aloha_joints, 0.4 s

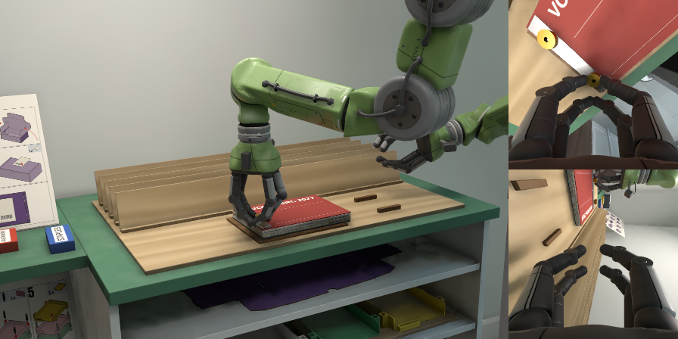R joints 14 -21 46 41 -132 101 33, 445 -37 931, 26 94 -21, 1 22 98, 19, tips 18 -17 147, 18 17 147, -18 17 147, -18 -18 147. L joints 27 -20 23 96 137 124 152, 346 332 874, 0 0 -100, -74 -67 0, 13, tips 18 15 146, 18 -14 146, -18 -4 146, -18 6 146. Torso joints 847. Base. Camera -649 799 1257, 88 -41 -25, -43 -90 -3
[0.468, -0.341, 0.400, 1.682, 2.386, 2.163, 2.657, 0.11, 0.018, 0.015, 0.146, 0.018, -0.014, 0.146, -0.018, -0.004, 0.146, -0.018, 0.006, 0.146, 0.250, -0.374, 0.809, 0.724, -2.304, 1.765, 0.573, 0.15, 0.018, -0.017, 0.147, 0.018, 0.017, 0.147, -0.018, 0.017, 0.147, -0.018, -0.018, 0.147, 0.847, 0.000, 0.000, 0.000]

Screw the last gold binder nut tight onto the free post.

[0.467, -0.334, 0.453, 1.616, 2.392, 2.152, 2.050, 0.00, 0.018, -0.002, 0.138, 0.018, 0.011, 0.134, -0.018, 0.020, 0.131, -0.018, -0.018, 0.132, 0.250, -0.375, 0.809, 0.724, -2.304, 1.765, 0.573, 0.15, 0.018, -0.017, 0.146, 0.018, 0.018, 0.147, -0.018, 0.017, 0.147, -0.018, -0.017, 0.147, 0.848, 0.000, 0.000, 0.000]
